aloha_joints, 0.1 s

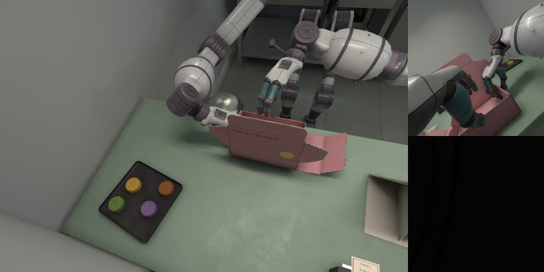R joints 79 34 -25 73 90 -100 -70, 793 -275 911, -2 14 -99, -5 99 14, 3, tips 22 52 151, 29 76 154, 5 75 153. L joints 100 19 -81 118 9 -88 78, 700 -172 1004, 49 -12 -87, -84 19 -50, 65, tips 21 -16 153, 30 -102 155, 6 -101 154. Torso joints 412. Base. Camera 1261 -119 1654, -49 -29 -82, -32 94 -14
[1.739, 0.327, -1.410, 2.062, 0.150, -1.541, 1.354, 0.54, 0.021, -0.016, 0.153, 0.030, -0.102, 0.155, 0.006, -0.101, 0.154, 1.383, 0.602, -0.441, 1.267, 1.573, -1.745, -1.216, 0.02, 0.022, 0.052, 0.151, 0.029, 0.076, 0.154, 0.005, 0.075, 0.153, 0.412, 0.000, 0.000, 0.000]

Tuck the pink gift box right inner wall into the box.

[1.706, 0.245, -1.496, 2.006, -0.067, -1.517, 1.425, 0.50, 0.022, -0.018, 0.153, 0.030, -0.097, 0.155, 0.006, -0.096, 0.154, 1.378, 0.597, -0.449, 1.251, 1.563, -1.739, -1.231, 0.00, 0.024, 0.073, 0.143, 0.029, 0.058, 0.148, 0.006, 0.069, 0.150, 0.411, 0.000, 0.000, 0.000]
